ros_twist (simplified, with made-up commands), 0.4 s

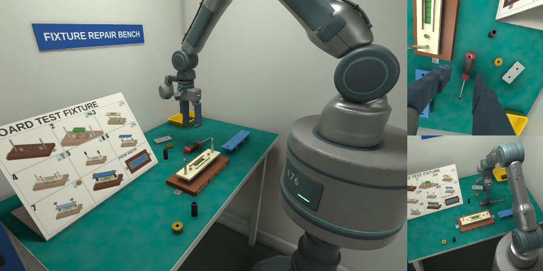R 374 -441 126, 0 0 -100, 56 -83 0, 48. Base. Camera 589 408 483, -29 -85 -43, -95 32 0

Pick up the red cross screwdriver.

twist: {linear: {x: 0.000, y: 0.005, z: -0.056}, angular: {x: 0.00, y: 0.00, z: 0.00}}
gripper: {position: 0.042}
cmd_vel: {linear: {x: 0.000, y: 0.000}, angular: {z: 0.000}}
